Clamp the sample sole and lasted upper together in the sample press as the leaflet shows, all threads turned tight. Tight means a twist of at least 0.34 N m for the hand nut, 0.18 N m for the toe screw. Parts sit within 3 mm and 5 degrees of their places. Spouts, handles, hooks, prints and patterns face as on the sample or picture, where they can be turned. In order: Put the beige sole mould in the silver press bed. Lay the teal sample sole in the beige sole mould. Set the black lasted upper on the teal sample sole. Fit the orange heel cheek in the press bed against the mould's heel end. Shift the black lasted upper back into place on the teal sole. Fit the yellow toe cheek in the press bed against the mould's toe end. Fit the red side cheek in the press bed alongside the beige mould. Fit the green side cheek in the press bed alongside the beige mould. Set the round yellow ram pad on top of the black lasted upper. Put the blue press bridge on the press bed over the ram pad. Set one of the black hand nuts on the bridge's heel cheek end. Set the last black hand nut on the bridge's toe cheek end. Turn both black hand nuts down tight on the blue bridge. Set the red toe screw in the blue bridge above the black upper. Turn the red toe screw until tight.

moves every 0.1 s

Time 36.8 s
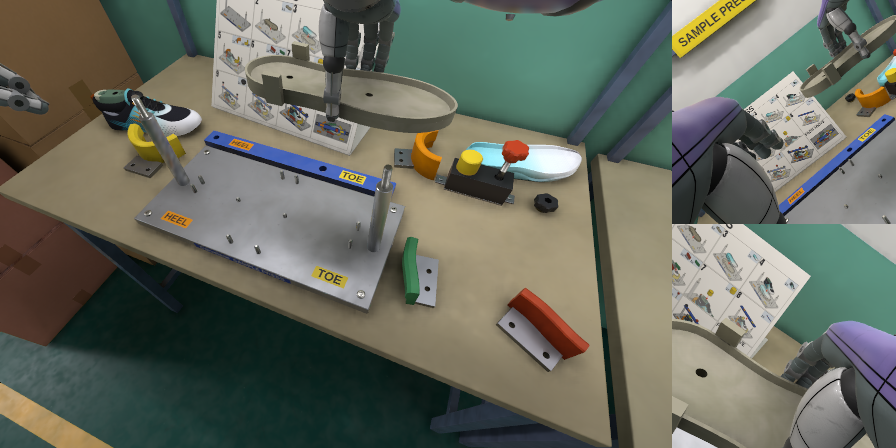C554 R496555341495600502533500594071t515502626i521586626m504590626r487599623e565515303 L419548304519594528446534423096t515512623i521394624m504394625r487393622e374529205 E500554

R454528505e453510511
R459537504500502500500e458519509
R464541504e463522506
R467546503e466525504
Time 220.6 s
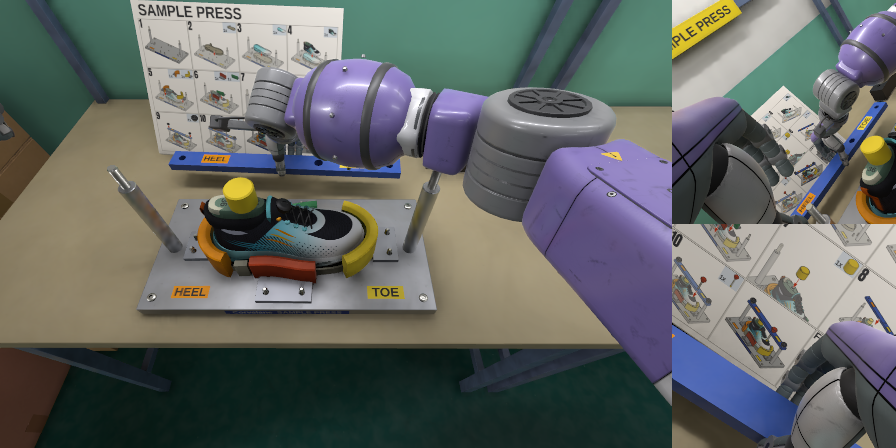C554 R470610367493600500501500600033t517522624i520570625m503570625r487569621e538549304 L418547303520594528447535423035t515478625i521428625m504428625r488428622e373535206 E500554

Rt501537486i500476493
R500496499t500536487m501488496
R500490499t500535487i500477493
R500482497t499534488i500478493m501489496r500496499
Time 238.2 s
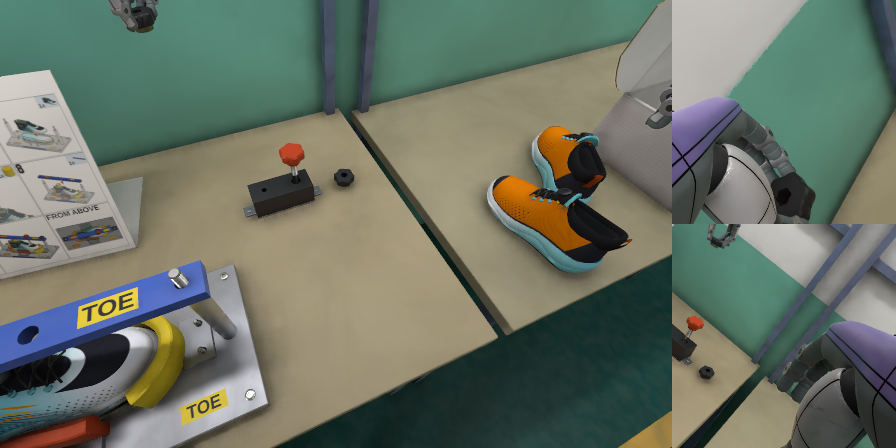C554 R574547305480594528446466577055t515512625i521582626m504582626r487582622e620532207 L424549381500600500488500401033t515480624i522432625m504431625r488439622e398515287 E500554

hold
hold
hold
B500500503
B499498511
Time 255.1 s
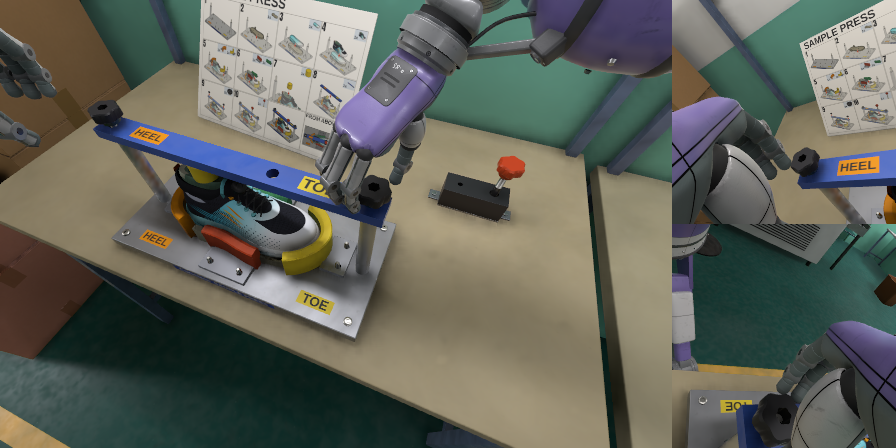C554 R507570314500600500418500442052t515513624i521580626m504581625r488580622e588524294 L415552326495597522521522405051t515486624i521420625m504420625r488419622e370527236 E500554

L498505519497480499500
L498505519497480499500
L498505519497480499500
L498504519497479499500e513486535
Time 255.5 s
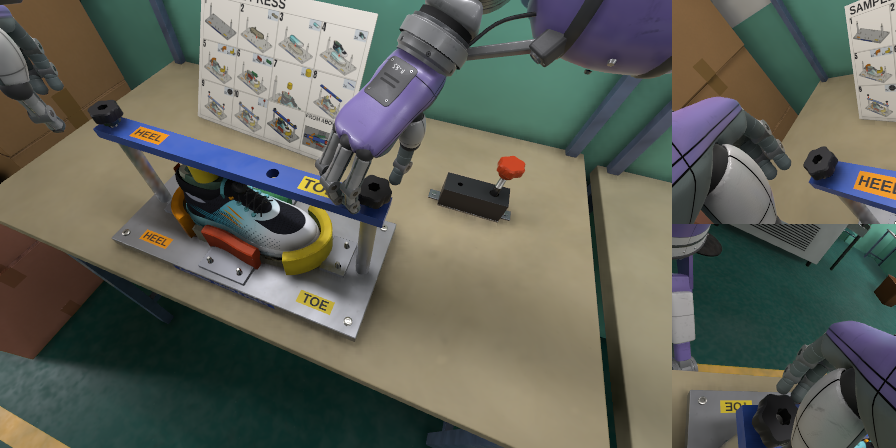C554 R507570314500600500418500442052t515513624i521580626m504581625r488580622e588524293 L414554333492598516547518414051t515486624i521420625m504420625r488419622e374523251 E500554

L497505519496480498500
L497504519496480498500
L497505519496480497500
L497504519497481497500
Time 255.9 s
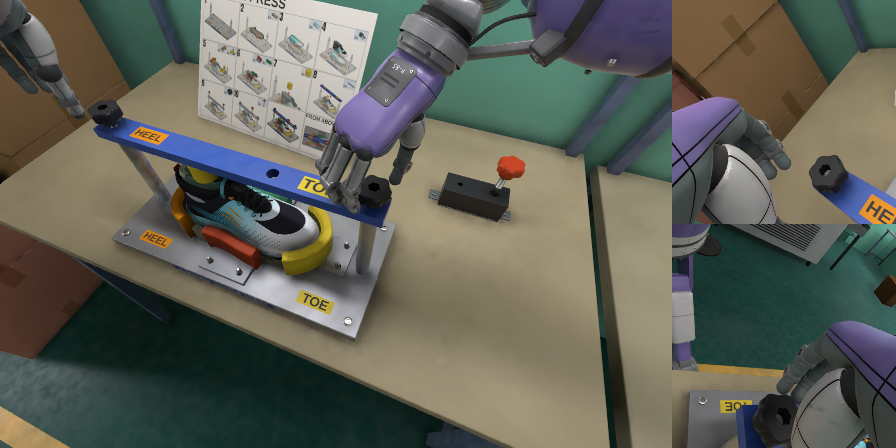C554 R507570314500600500418500442052t515513624i521580626m504581625r488580622e588524293 L413556341492599508570511430051t515486624i521420625m504420625r488419622e380519264 E500554

L497504519497480497500
L497505519497480496500
L497506519497481496500
L496509518498482496500
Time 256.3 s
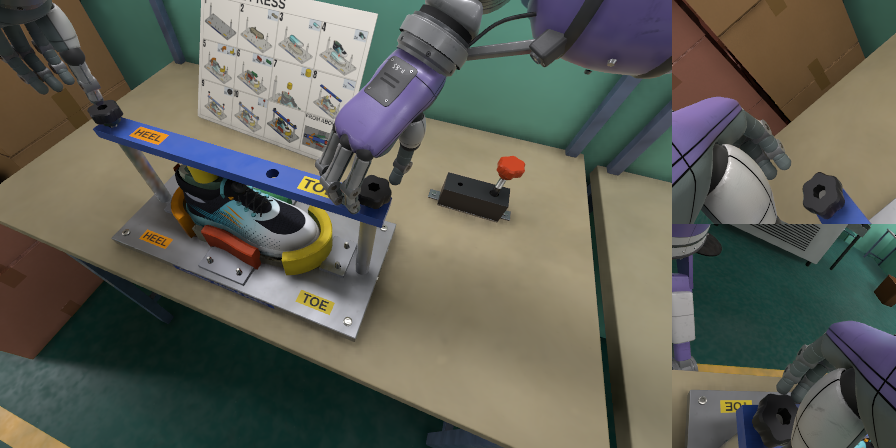C554 R507570314500600500418500442052t515513624i521580626m504581625r488580622e588524293 L411558348497600502587504451051t515486624i521420625m504420625r488419622e387518275 E500554

L496518516498483496500e514502519
L497528513499486497500e512506515
L499528508500492498500
L500522502
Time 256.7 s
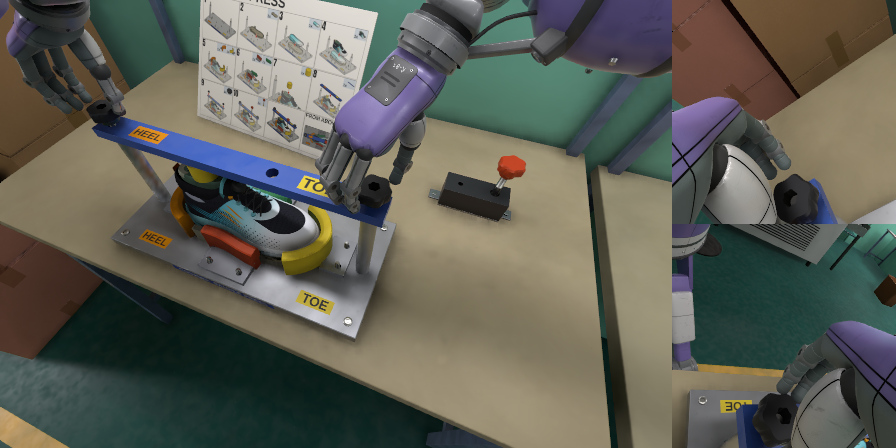C554 R507570313500600500418500442052t515513624i521580626m504581625r488580622e588524293 L411568352501600500594499466051t515486624i521420625m504420625r488419622e392520281 E500554

L500511500500500500500
hold
hold
hold
Rt500506500i500494499m500495500r500494500 Lt500494500i500505500m500506500r500506500
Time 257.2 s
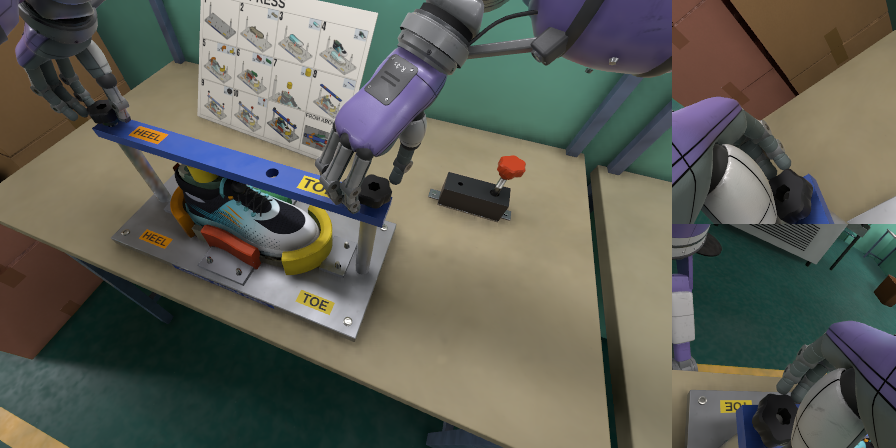C554 R507570313500600500418500442052t515513624i521580626m504581625r488580622e588524293 L411570352500600500594500466051t515486624i521420625m504420625r488419622e392521282 E500554

R501501500500502499500t500512500i500488499m500489500r500489500 L499500499501502501500t500489500i500511500m500511500r500511500
R501501500500513499500t500512500i500488500m500488500r500488500e509494493 L500500499501510501500t500488500i500512500m500512500r500512500
R500500500500527500500t500511500i500490500m500489500r500494500 L500500499500519500500t500490500i500510500m500505500
R501500501501543500500t501505499i500497499m500501499 L500500500500530500500t501494499i500503499m500502499r500505500
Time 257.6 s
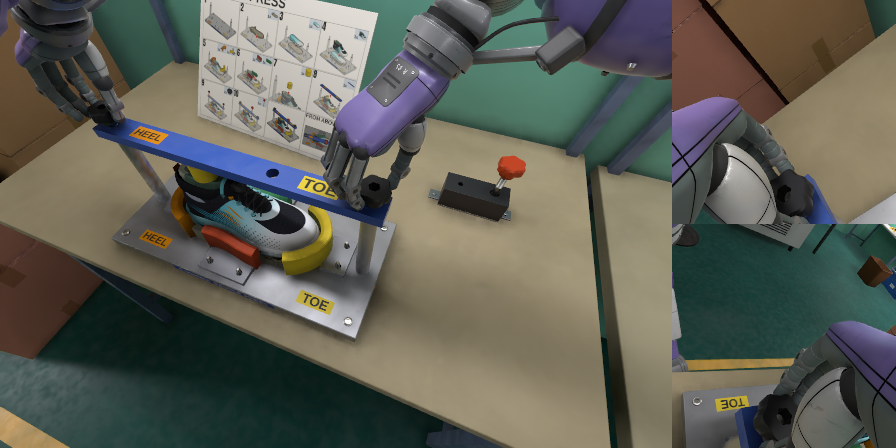C554 R507570313501600500409501458035t514521625i521571626m504570626r488568622e591522291 L411570352500600500589500454035t515479625i521429626m504430626r488432622e389521279 E500554

R501501501500552500500t503522493i499488496m500497497e527483475 L500500500500536500500t502478493i500512496m501506497
R501500501500551500500t505537485i499480493m500492496e521474476 L500500500500536500500t503463485i499521493m501511495
R500500500501546501500t505538484i499476492m500489496 L500500500500533500500t503459482i499524492m501513495
R499499500501544501500t505539483i499473491m501487496r500499500 L500499501500531500500t503459483i499526492m500514496r500501500
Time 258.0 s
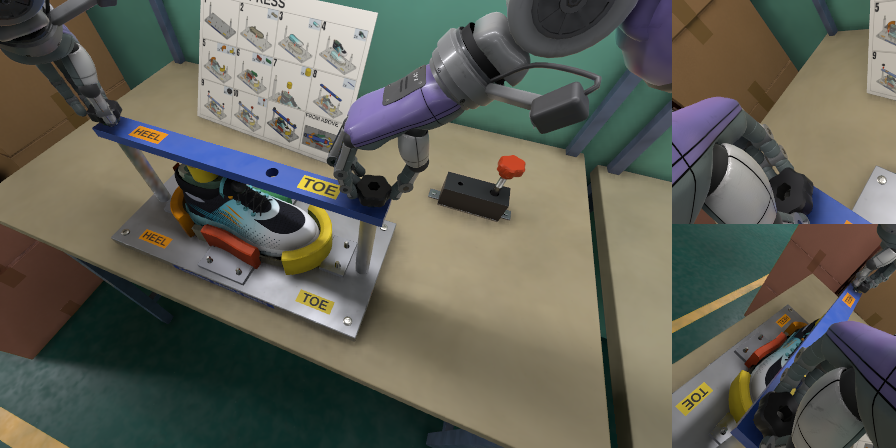C554 R508570314501600500403501524032t515525624i521572625m504571624r488568622e599514282 L411570352499600500558500418032t516476624i521429625m504430625r488434622e382523269 E500554

R499499500500543500500i499472491r500497500 L500499501500531499500
R499500501500543500500e493494505 L499499501500530499500t504460483e490501482
R499500501500546500500 L499500501500532500500m501514495
R499499501500549500500 L500500501500534500500t504461484i500525492
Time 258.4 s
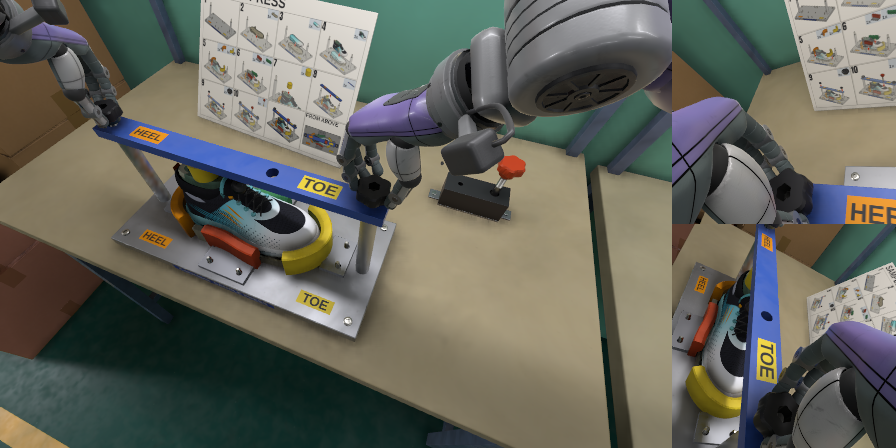C554 R508570313501600500435501576031t514525624i523572625m505571625r488566622e597510283 L411570352499600500517500401032t515476624i521429625m503431625r488435622e378524262 E500554

R499499501500552500500 L500500501500537500500t503464486i500523493m501512496
R499499502501556500500e452482529 L500500501500539500500t503465486
R500499502501558500500 L500500500500540500500t503466487i499522493
R500499502501558499500e441486526 L500500500500540500500i499521493m501511496
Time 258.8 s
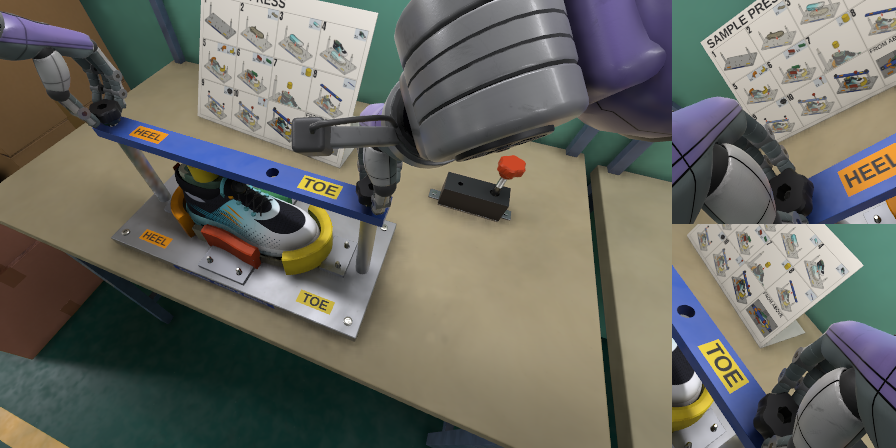C554 R507570313499600500503500600031t514524624i523571625m505570625r488565622e581505293 L411570352500600500465500406032t515477624i522429625m503430625r488435622e377526260 E500554

R500499502500559499500e440486520 L500499501499542500500
R500499502500558499500t508539484i497475492m500489497e443478510 L500499501499541500500t503467488i498521494
R501499502500554499500e450473501 L500499500500538500500
R501499502500546498500e462481499 L501499500501532500500
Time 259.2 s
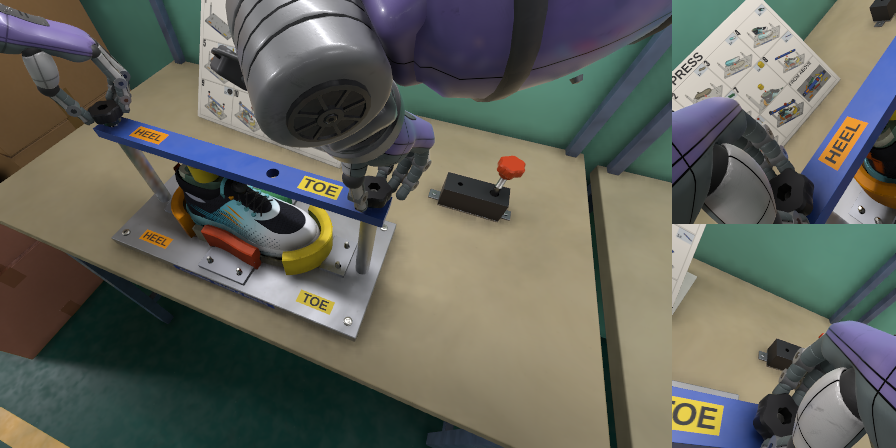C554 R507571313499600500574501567032t514523624i522570625m504570625r488565622e559497298 L411570352500600500420500439032t516477624i521429625m504430625r488435622e381527268 E500554

R501499501500533499500t508538485i498477493m500490497 L501499500500523500500
R501499501500517499500t507537486 L501499501500512501500
Rt507535486i499478493m500491497
Rt506535487
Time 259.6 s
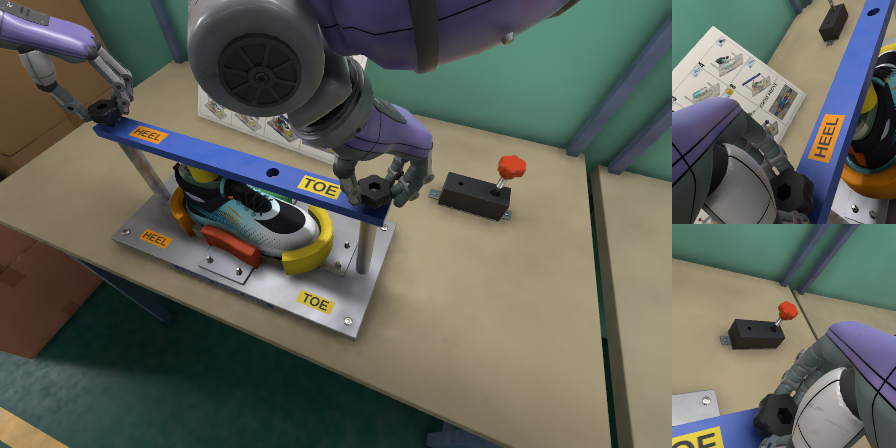C554 R507570313500600501590500543032t515523624i521571625m503570625r488565622e553495298 L411570352500600501409500457032t516477624i520429626m503430625r488435622e383528272 E500554

Rt506534487
hold
Rt505528491i499482495m501493498 Lt501473491i500518495m501509497
Rt502511498i500493499m500497500 Lt500489498i500507499m500504499
Rt500499500i500501500m500501500 Lt500501500i500499500m500499500
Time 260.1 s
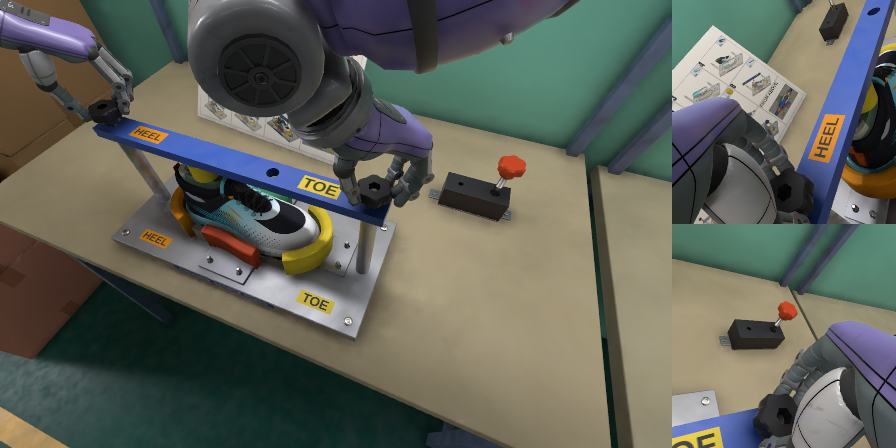C554 R507570313500600501590500543033t515522624i521571626m503570625r488565622e553495298 L411570352500600501410500457034t516478625i521428626m503430626r488435622e383528272 E500554

Rt500499500m500501500r500502500 Lt500501500r500498500
R501500501t500499500i500502500m500502500r500503500 L500500500t500501500i500498500m500498500r500497500
Rt501500500i500503500m500503500r500503500 L500500500499500500500t500501500i500498500m500498500r500497500
Rt501497499i500505500m500505500r500506500 Lt500504499i500495500m500495500r500494500
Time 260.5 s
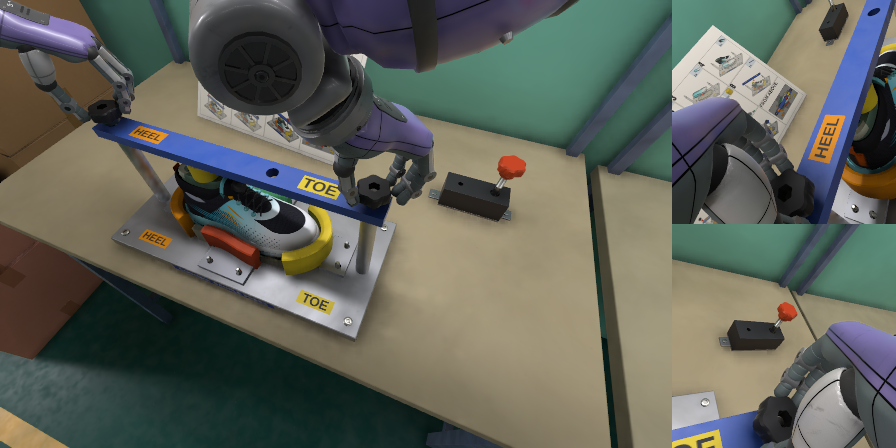C554 R508570314500600501590499543039t514519625i521574626m503573625r488569622e553495298 L411570352500600500410500457039t516480625i521426626m503428626r488432622e384528272 E500554

Rt501493499i500507500m500508500r500511500 Lt500507500i500493500m500493500r500488500
Ri500504500m501505500 Lt499505500i500495500
Rt500497501i500501500 Lt499502500i500499500m501497500
R500500500500498500500t500501501 L500500500500499500500
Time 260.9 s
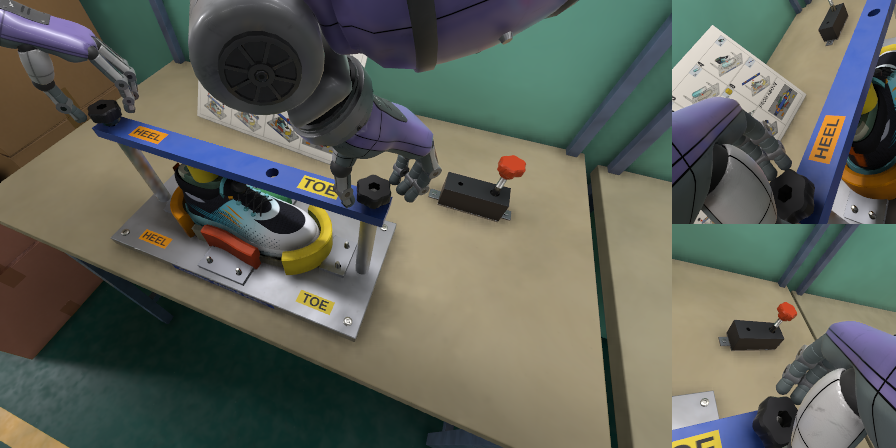C554 R508570314501600500590499543051t515513624i521579626m504578625r488579622e553495298 L411570352500600500410500457050t515486624i521421626m504421626r488421622e384528273 E500554

R500500500500488500500 L500500500500491500500
R500500500500475500500t500502500 L500500500500482500500
R500500499499460500500 L500500499500471500500e486495476
R500500499499450500500e536495490 L500500499500464500500
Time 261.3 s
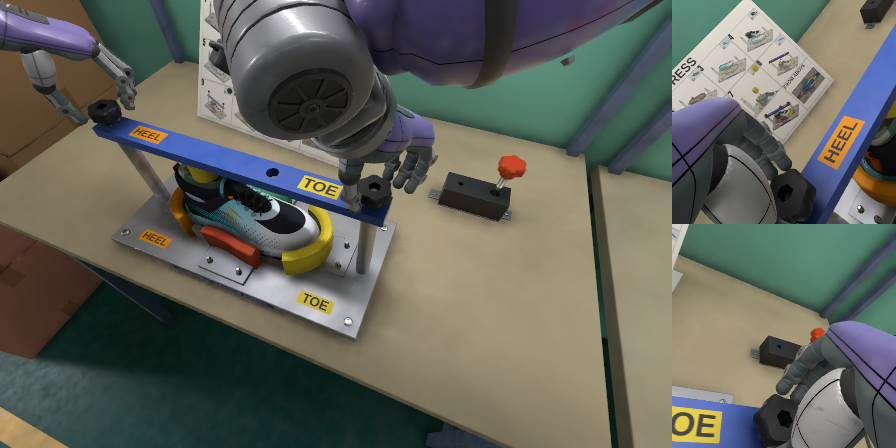C554 R508570313501600500566500575049t515515624i521579626m504578625r488579622e558495297 L411570352500600500426499433049t515485624i521421626m504421626r488421622e381527267 E500554

R500499500500444500500 L500500499501460500500
R500499500500443501500 L501499500501459500500
R501501500500443500500e559513480 L500501500500459499500
R501500500500444500500 L500500501500459499500
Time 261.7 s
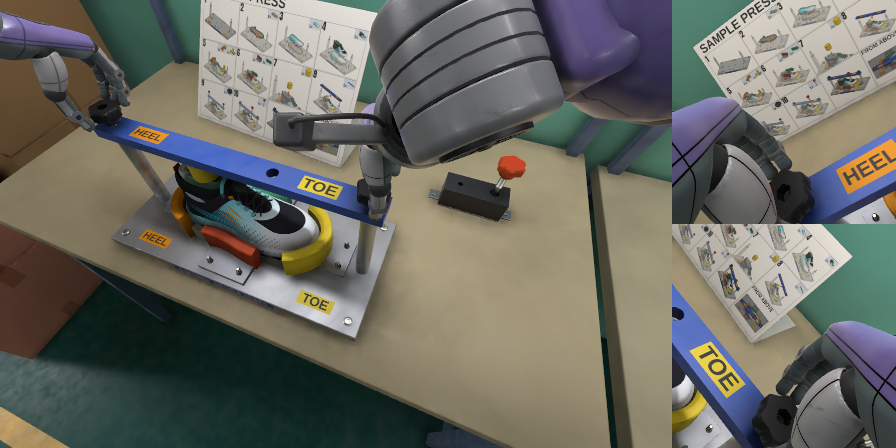C554 R507571314501600500492500600048t515515624i521579626m504578625r488579622e578497291 L411570352500600500474500404049t515485624i521421626m504421626r488421622e377525260 E500554

R500499500500446500500e551516474 L500500500500461500500
R500500500499447501500 L500500500500461500500
R501500501499451501500e531513479 L500499501500465500500
R501500501499455501500 L500499501501467500500
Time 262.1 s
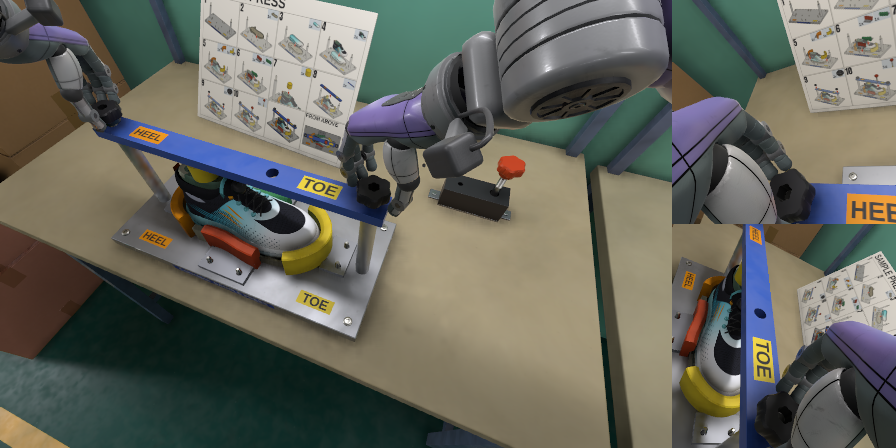C554 R507571313501600500428501569048t515515624i521579626m504578625r488579622e595503282 L411570352500600500525500403049t515485624i521421626m504421626r488421622e378524262 E500554

R500499502500458501500 L500500501500469500500
R499500501500460501500e508523502 L500501500500470500500
R500500501500460500500e505536509 L500500500500471500500
R501501501499458500500e499543515 L500500500500470500500e513494519
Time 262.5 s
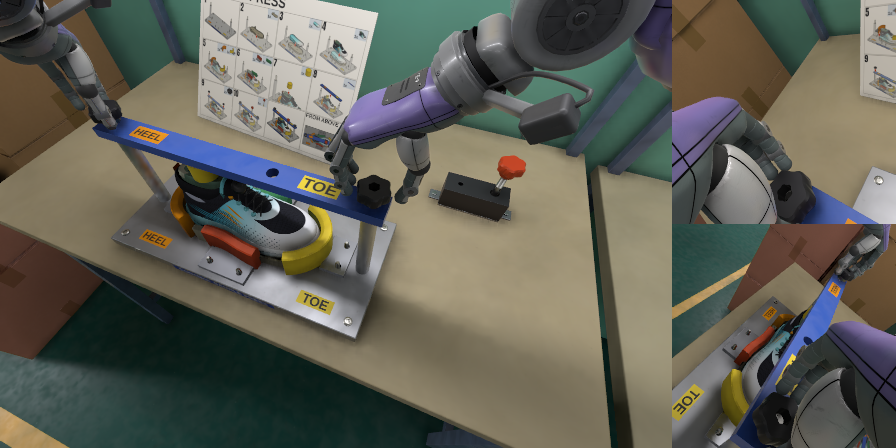C554 R507570313501600500402501520048t515515624i521579626m504578625r488579622e599511282 L411570352500600500562500422049t515485624i521421626m504421626r488421622e382522269 E500554

R501500501500452500500 L500500501500466500500
R500500500500448500500 L500500501500464500500
R499501500500452500500 L500502500499466500500
R499500500500463500500 L500500500500474500500
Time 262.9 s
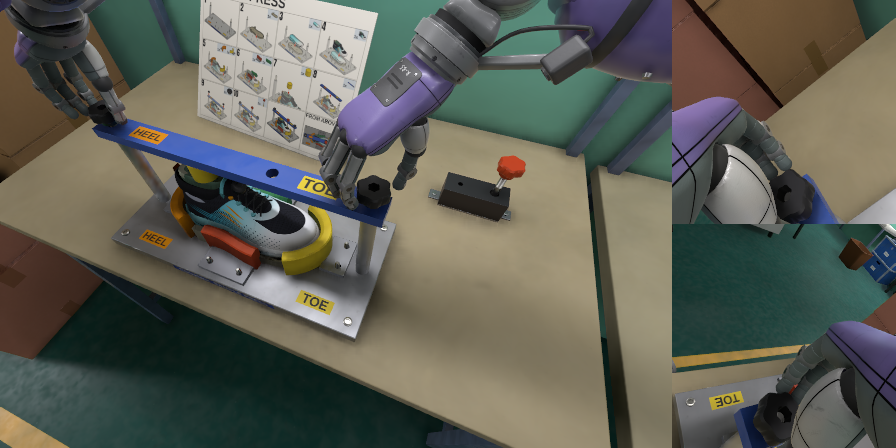C554 R508570314500600500410500456048t515515624i521579626m504578625r488579622e592523290 L410570352500600500591500458049t515485624i521421626m504421626r488421622e389521279 E500554

R499500500500479500500 L500500500500485500500
R500500499500492500500
hold
hold
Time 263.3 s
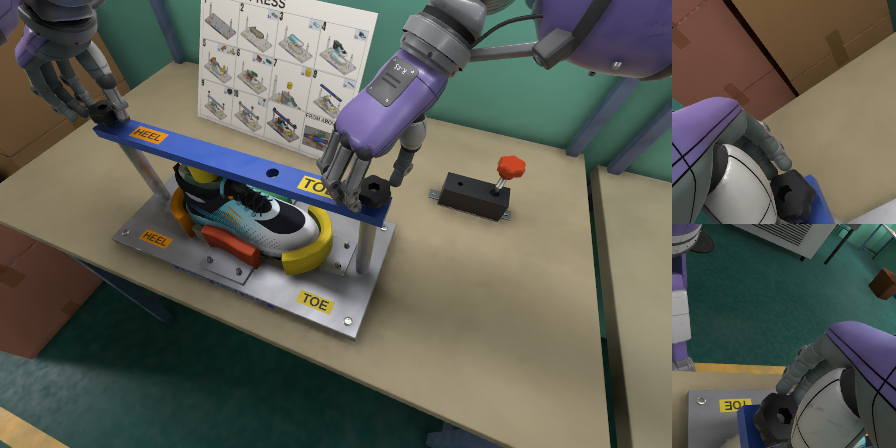C554 R507570313500600500416500446048t515515624i521579626m504578625r488579622e589524293 L410570352500600500594500466049t515485624i521421626m504421626r488421622e391521281 E500554

Rt500503500i500496500m500496500r500496500 L501500500t500496500i500504500m500504500r500504500
R499500500500503500500t500509500i500490500m500491500r500491500e501496499 L501500500500502500500t500490500i500510500m500510500r500509500
R499500500500514500500t500512500i500487500m500488500r500487500e509494493 L501500500500510500500t500488500i500513500m500513500r500512500e495496494
R500500500501527500500t500511500i500494500m500493500r500494500 L500500500500520500500t500489500i500506500m500506500r500508500
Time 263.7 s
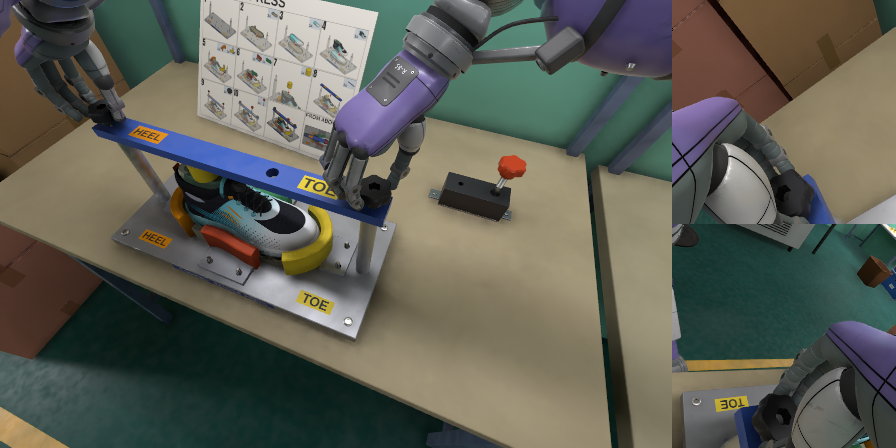C554 R507570313500600500410500456035t515521625i521571626m504570626r488568622e590523292 L411570352500600500591500458035t515479625i521429626m504429627r488431622e391521280 E500554

R501500500501541500500t500501499m500499499r500494499 L501500499500530500500t500493498i500505498m500502498r500505500
R501501501500551500500t502516496i499488497m500496498e525481476 L501500499499537500500t502477493i500514495m500506496
R501500501500550501500t504531489i499479493m500490496r500497500e517474478 L500500500500536500500t503463485i499524492m500512495
R501499500501545501500t505542482i499472490m500487495 L500499500500532500500t504461483i499526491m501514495
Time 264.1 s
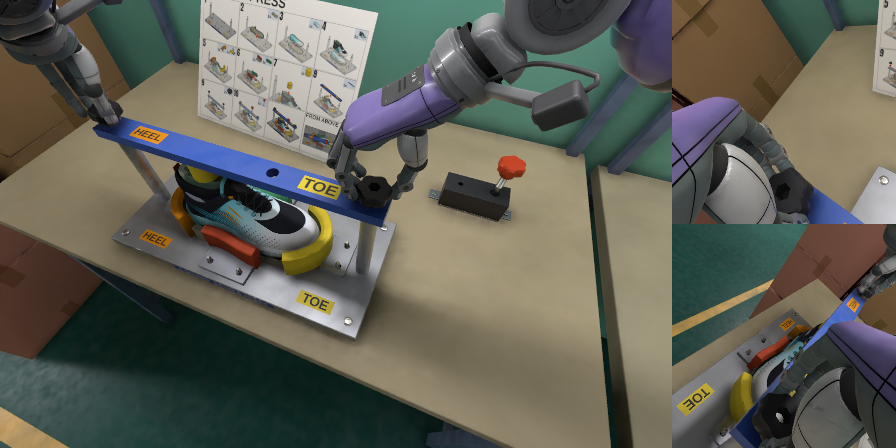C554 R507570314501600500402501520032t515523624i522571626m504570625r488565622e599516284 L411570352500600500561500421033t515476624i521428625m503429625r488434622e383522272 E500554

R500499500501543501500 L500499500500531500500t504460483i499528491m501515495r500501500
R500500500500542500500i498471490m501486496r500498500 L500499501500530500500r500502500
R499499500500542500500t507540483e494496506 L500499501501530499500
R499499501500546500500 L500499501500532499500
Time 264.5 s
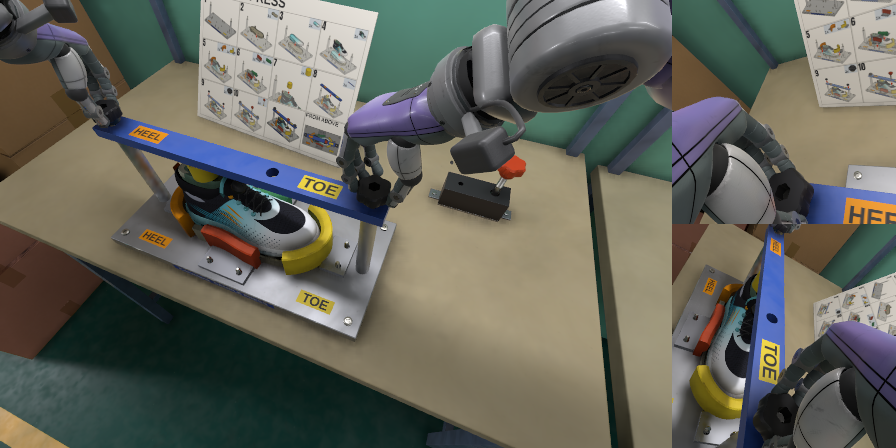C554 R508570313501600500430500572031t513524624i523571626m504570626r488563622e599511282 L411570352500600500523500403032t514476624i522429626m504429625r488436622e379524264 E500554

R499500501500550501500t508537485i497473491m500487495 L500499501500535500500e494501488
R499500501500553500500t507532488i497477493m500489496 L500499501500538500500t505462484i498526491m501514496
R499499501500556500500t507529490i497479494m500490497e450483530 L500499501500540500500t505463485i498525492m501513496
R500499501500557500500t506528491i498480494m501491497 L500499501500541500500t505464486i498524492
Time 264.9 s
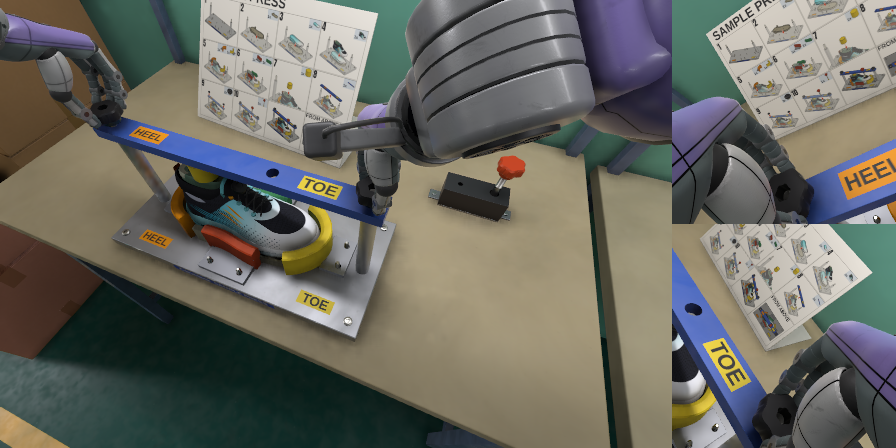C554 R507571313500600500498500600032t515523624i522571626m503569625r488563622e585507292 L411571352499600499470499405032t514476624i522429626m504429625r488436622e377525260 E500554

R500499501501558500500t506527491m501492497e441488525 L500499500500542500500t505465486m500512496
R499500501500557499500t505526492i499481495e441482517 L500499501500541500500t505466487i499523493
R499499501500558499500e441471507 L500499501500542500500t504466487
R499499501500554499500t505532489i498479493m500492497e450473501 L501499500500538500500
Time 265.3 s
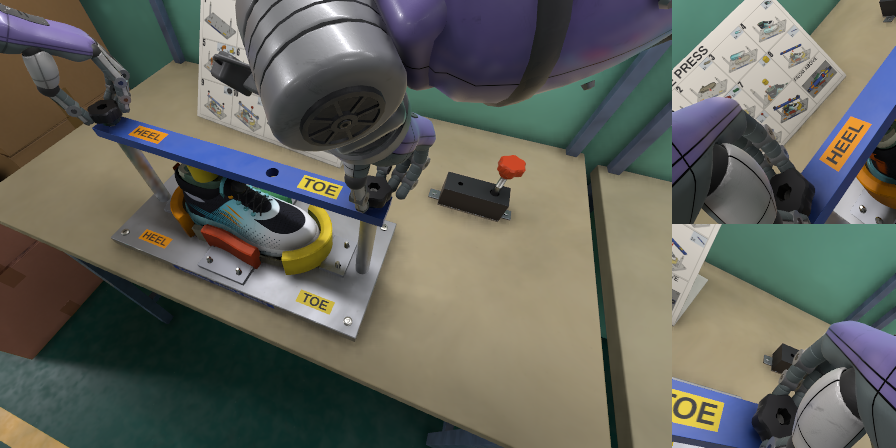C554 R508571313500600500569500572032t514522624i522570626m504569625r488563622e563499298 L411570352500600500423500436032t516477624i522429626m504430625r488436622e380526266 E500554

R500499501500544499500t506534488i498478493m500491497 L501499500500531500500
R500499501500531500500t507535487i499477492 L501499500500522500500t502467488i498523493m501511497
R500499501500515500500t507536487m501490497 L501499500500511500500i498522493
Lt502468488
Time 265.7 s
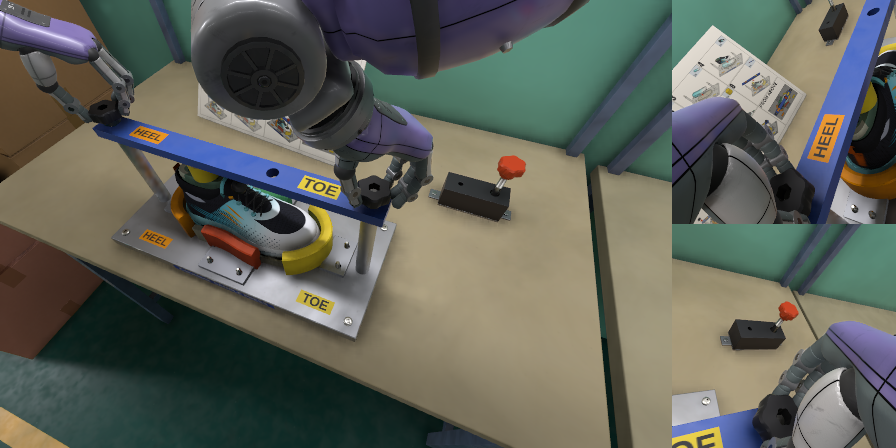C554 R507571313500600501590500543031t514523624i522570626m503569625r488563622e553497299 L411570352500600501409500458033t516477624i521429626m504430626r488436622e383527272 E500554

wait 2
Rt504519495i499488497m500495498 Lt501483496i500511498m500505499
Rt500501500i500500501m500499500 Lt500499500i500500501m500501500
Rt500499500i500501500m500501500r500501500 Lt500501500i500499500m500499500r500499500
Rt500499500i500501500m500502500r500502500 Lt500501500i500498500m500498500r500498500
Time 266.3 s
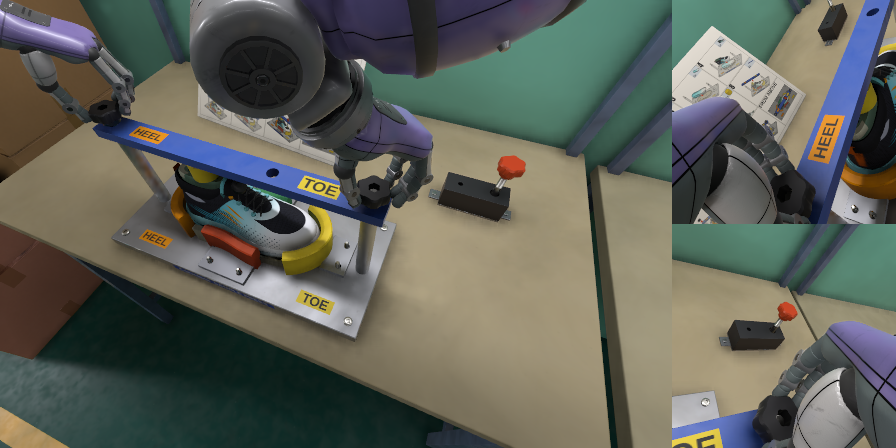C554 R507571314500600501590499543035t513520624i522571627m503570626r488563622e553497299 L411570352500600501409500458036t516479625i521428626m504429626r488436622e384527272 E500554

Rt501499500i500502500m500502500r500503500 Lt500501499i500498499m500497499r500497500
Rt501499500i500503500m500503500r500504500 Lt500501500i500497500m500497500r500496500
Rt502494499i500507499m501508499r500512500 Lt500507500i500493500m500493500r500488500
Rt502494500i499506499m501507500r500512500 Lt499506500i500494500m500495500r500488500
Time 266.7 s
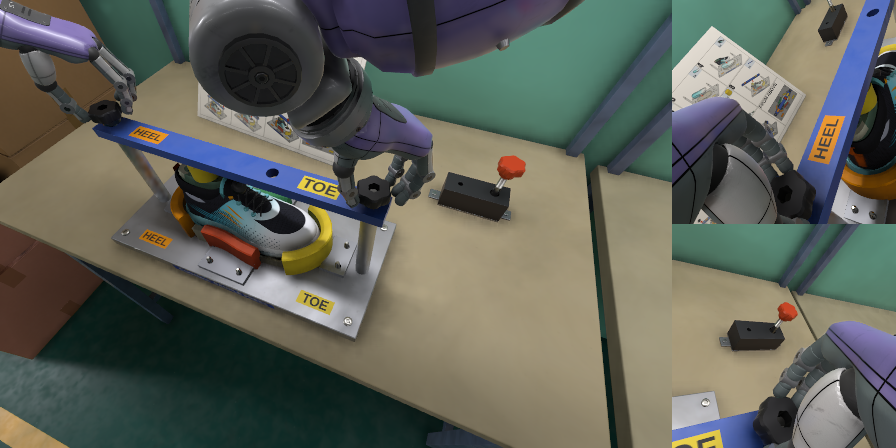C554 R507570314500600501590499543042t513518624i522575626m503574625r487569622e553497299 L411570352500600500409500458043t516482624i521423626m504424626r488429622e384527272 E500554

Rt501496500r500510500 Lt499504500i500498500
Rt501500500 Lt499500500
R500500500500493500500 L500500500499495500500t500499500
R500500500500481500500e509494496 L500500500499486500500
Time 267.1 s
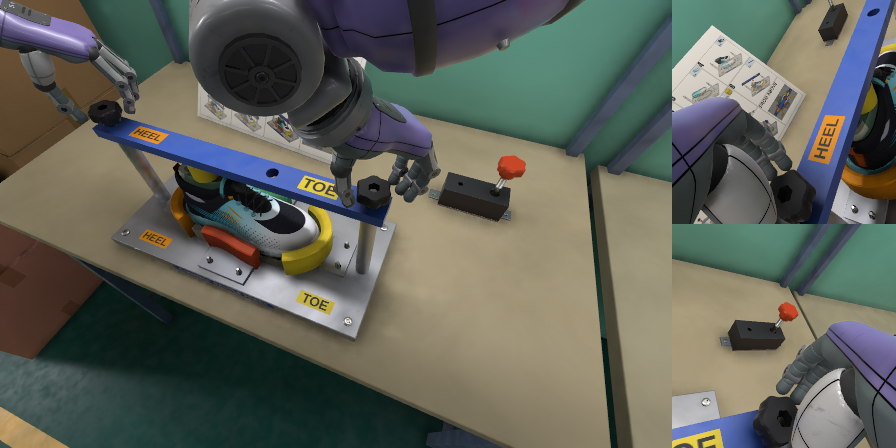C554 R507570314500600500589499545049t515514624i521579625m504578626r487579622e554497299 L411570352500600500410500456049t515486624i521421626m504421626r488421622e383527272 E500554

R500500500500466500500 L500500500500475500500
R501500499500454500500 L500500499501466500500
R501500499499446500500e542498488 L500500499501461500500e486494475
R500500500500443500500 L501500500500459500500
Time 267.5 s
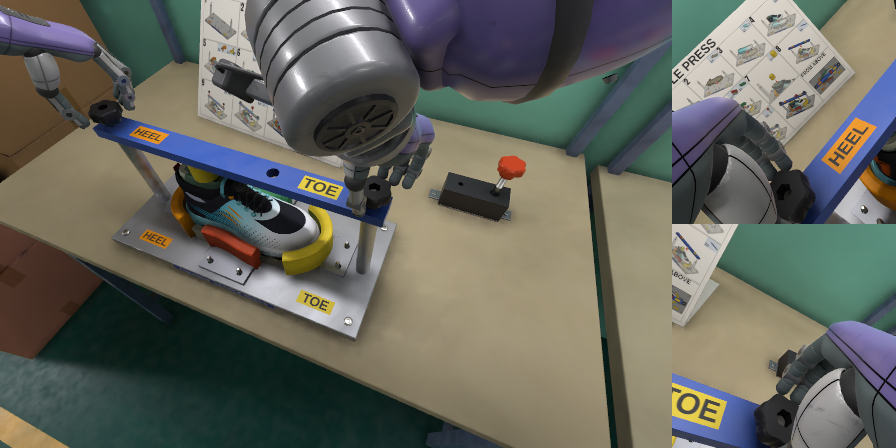C554 R507571314500600500548500587049t515515624i521579625m504578626r487579622e565495296 L411570352499600500437499422049t515485624i521421626m504421626r488421622e378526263 E500554

R500500500500444500500 L501499500500459500500
R501500500500445500500e557513477 L500500500500459500500
R501500500500445500500 L500500500501460500500
R500500500500445500500 L500500500500460500500
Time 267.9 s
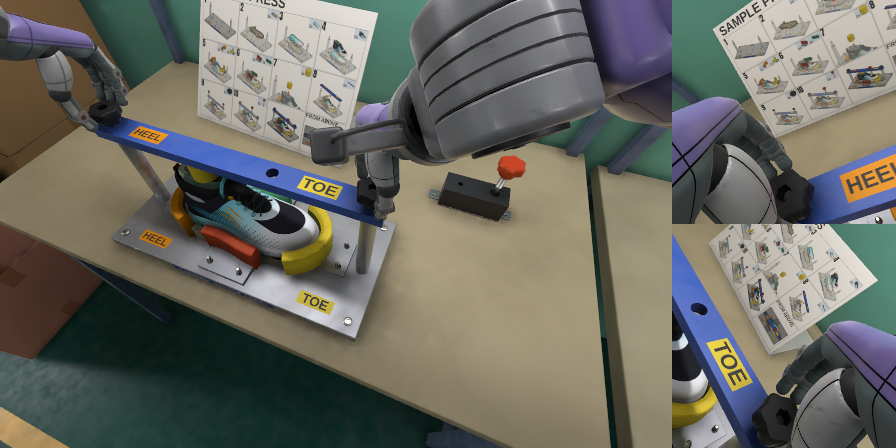C554 R507571313501600500473500596049t515515624i521579625m504578626r487579622e586500287 L411570352499600500488500401049t515485624i521421626m504421626r488421622e377524260 E500554

R501500500499448500500 L500500501500462500500
R501500501499454501500e524509482 L500499502501466500500e506493515
R500500501499459501500 L500500501501469500500
R499499501500461501500 L500500500500471500500
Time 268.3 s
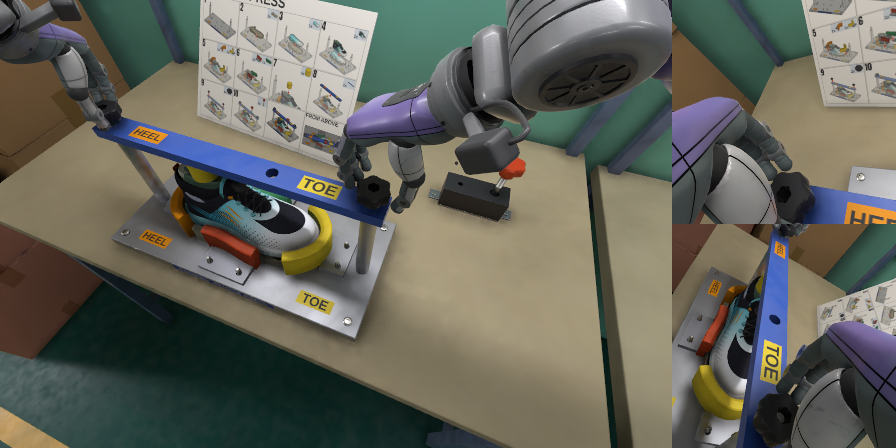C554 R507571313501600500419501558049t515515624i521579625m504578626r487579622e597504280 L411570352499600500537501407049t515485624i521421626m504421626r488421622e379522265 E500554

R500500502500460500500e506529506 L500501500500471500500
R500500502500459500500e503544513 L500500500500470500500
R501501501499454500500 L500500500500467500500
R501501500500449500500 L500500500500463500500
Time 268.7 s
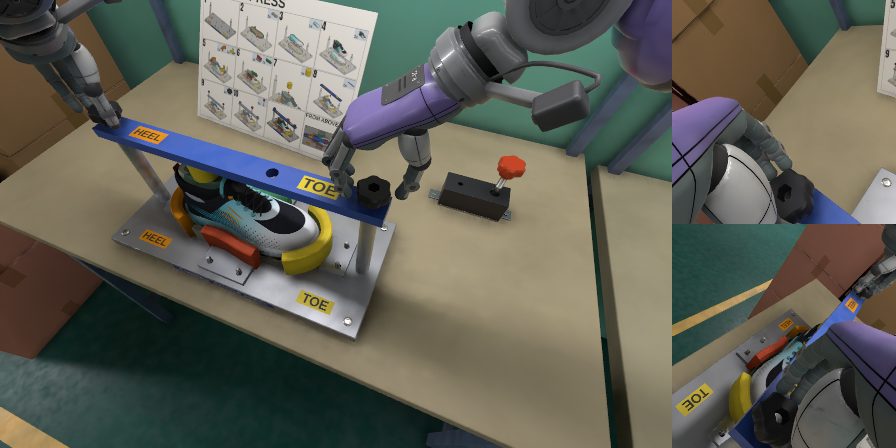C554 R507570314501600500400501505049t515515624i521579625m504578626r487579622e598518284 L411570352500600500572500431049t515485624i521421626m504421626r488421622e384521273 E500554

R499500499500451500500 L500500500500465500500e521495526
R499500499500459500500 L500501501500471500500
R499500500500475500500 L500500500500483500500
hold
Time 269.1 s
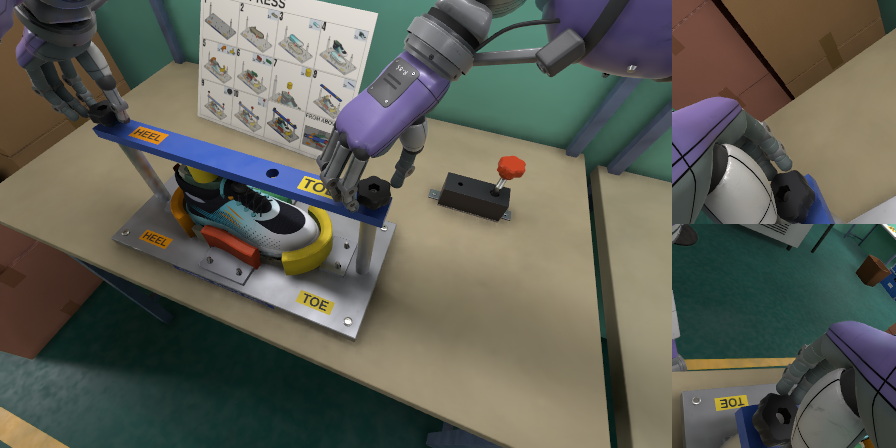C554 R507571313500600500413500450049t515515624i521579625m504578626r487579622e590523292 L411571352500600500593500465049t515485624i521421626m504421626r488421622e391520281 E500554

R500500500500498500500 L500499500500499500500
hold
hold
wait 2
Rt500505501i500495500m500495500r500495500 Lt500495500i500506500m500505500r500505500
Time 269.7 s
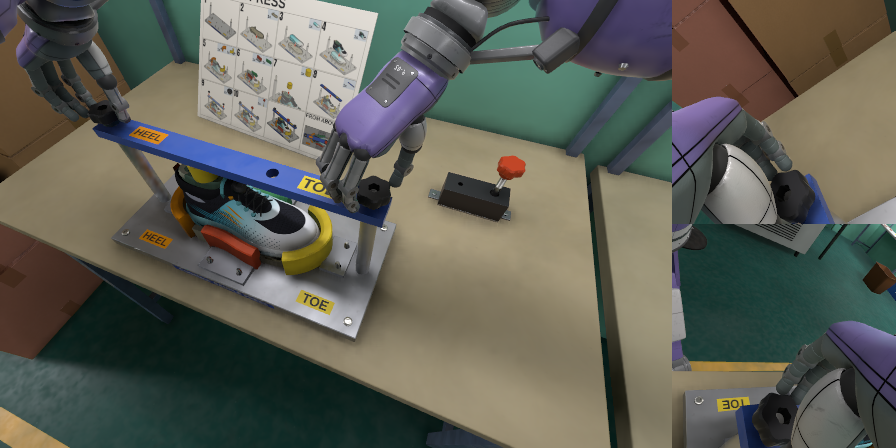C554 R507571314500600500414500449049t515515624i521579625m504578626r487579622e589523292 L411570352500600500594500465049t515485624i521421626m504421626r488421622e391520281 E500554

R501500500500503500500t500511501i500490500m500489500r500490500 L500501500500501500500t500490500i500511500m500511500r500510500
R501500500500514500500t500512500i500488500m500487500r500488500 L500501500500509500500t500488500i500513500m500513500r500512500
R500500500500527500500t500501500i500498500m500499500r500494500 L500500500500519500500t500490500i500502499m500506499r500506500
R501500500501540500500t501510497i500494498m500498498 L501500499500529500500t500493498i500507498m501502498r500505500
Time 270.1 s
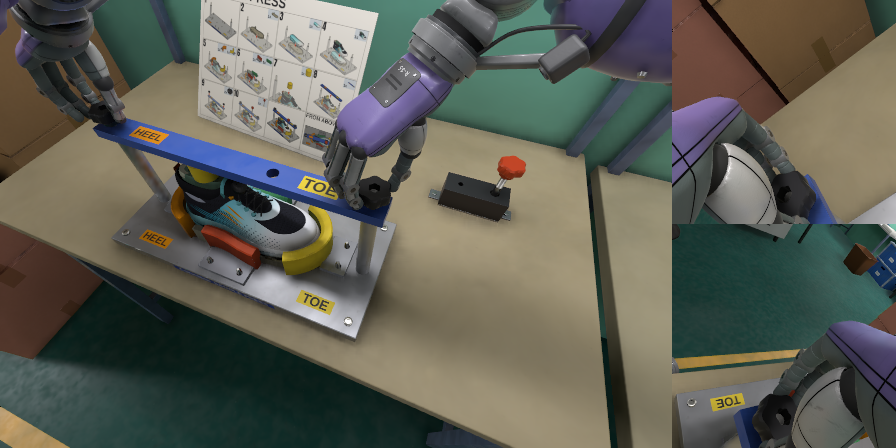C554 R507571313500600500406500465035t515521625i521572626m504571627r487568622e593523290 L411570353500600500589500454035t515479625i521429626m503430627r488432622e389520279 E500554

R501500501501548500500t503528491i499486496m500494496e523482477 L501501499500535500500t501476493i499516495m501506497e480501476
R500500500500549500500t505540483i499477492m500488495e517473479 L500500500500535500500t503463485i499526492m501512495
R500499500500547501500i499476493 L500500500500534500500t504460483i499528491m501514495
R499499500500543501500t505539483i499473491m501485495r500497500 L500500500500531499500t504460483i499529490m501515495r500502500
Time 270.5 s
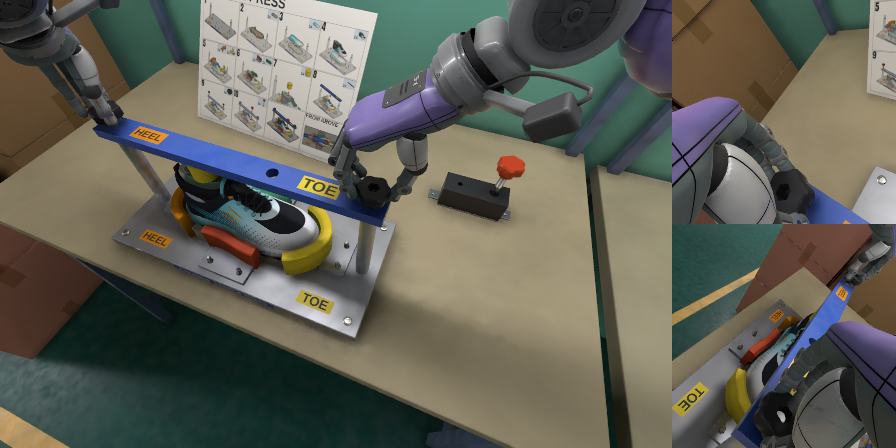C554 R508571314501600500404501530032t515525624i522572625m504571625r487568622e600515282 L411571352499600500558500418032t515476624i522429626m504429625r488435622e382521269 E500554

R499499500500543500500e497491500 L500499500500531499500
R499499501500544500500m501486496e491503509 L500499501500531500500i498529490m500515495
R499499501501548500500 L500500501500534500500t506461483
R499499501501553500500 L500500501500538500500t506463485i498527491
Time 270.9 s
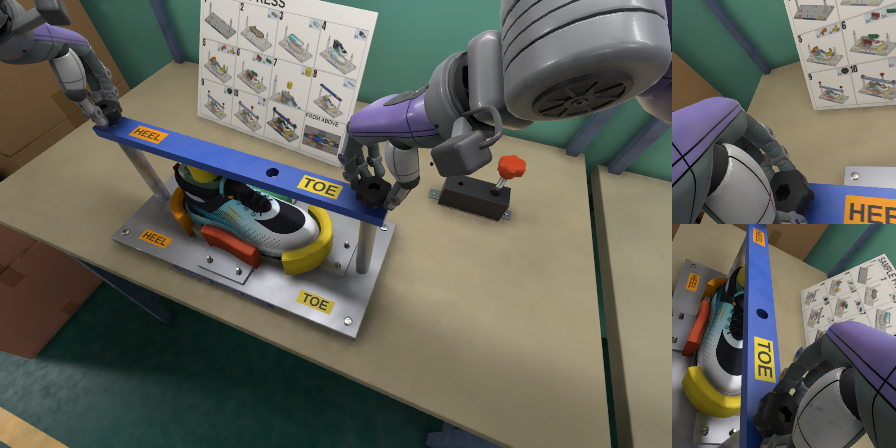C554 R508571313501600500439501579031t514525624i522572625m504571625r487565622e597513284 L411570352499600500517500401032t514476624i522429626m503429625r488437622e378523262 E500554

R499499501501556500500 L499500500500541500500t506464486i498526492m501513496
R499499502500556500500t506538484i498475492e448482530 L500500500500540500500t505466487i498525492m501512496
R500499502500558500500e441478527 L500500500500541500500t505467487i498524492
R500499502501558499500t507536485i498476493m500487496e440478522 L500500501500542500500t504468488m501511496
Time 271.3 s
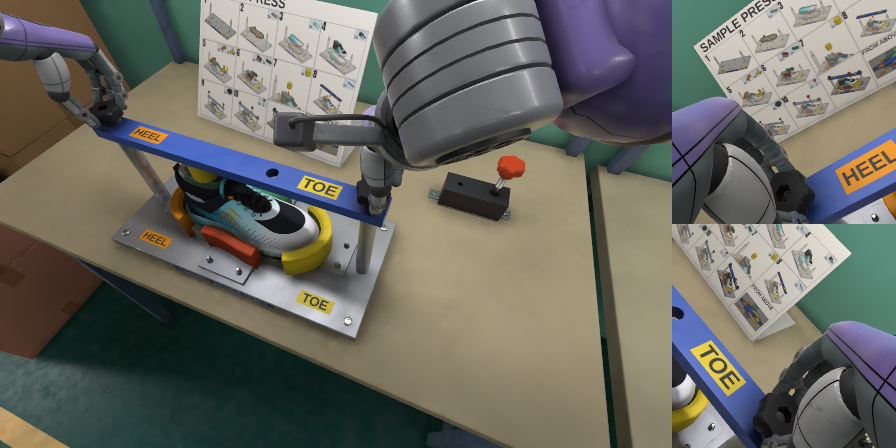C554 R507571313499600499513501599031t514524624i522571625m504570625r487565622e578507295 L411571352500600500461500408032t515477624i521429626m503430625r488437622e377525260 E500554

R500499502501557499500t507536486i498478493m500488496e441475513 L500500500500542500500t504468489i500523493
R500499502500557499500t507535486m500489496e444468504 L500499500500541500500t502468489
R501499502500551499500t506534487i498479494e453469497 L501499500500536500500
R501499502500542499500m501490497e466481497 L501499500500530500500
